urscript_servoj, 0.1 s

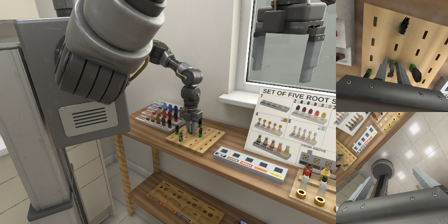R joints -30 140 51 117 -75 40 157, 430 -324 471, 0 0 -100, 0 -100 0, 110. L joints 78 26 -111 89 -64 -10 0, 506 212 37, 0 0 -100, 46 -89 0, 25. Torso joints 826. Base. Camera 54 -639 584, 33 85 -41, 92 -38 -6
servoj([-0.5230, 2.4383, 0.8889, 2.0484, -1.3100, 0.6974, 2.7377]) # right
rq_move(0) # right
servoj([1.3620, 0.4501, -1.9322, 1.5577, -1.1174, -0.1824, 0.0069]) # left
rq_move(198) # left
set_torso([0.826])
set_base([0.000, 0.000, 0.0000])

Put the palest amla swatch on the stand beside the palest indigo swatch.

servoj([1.3637, 0.4505, -1.9313, 1.5606, -1.1195, -0.1824, 0.0092]) # left
rq_move(255) # left
set_base([0.000, 0.000, -0.0001])
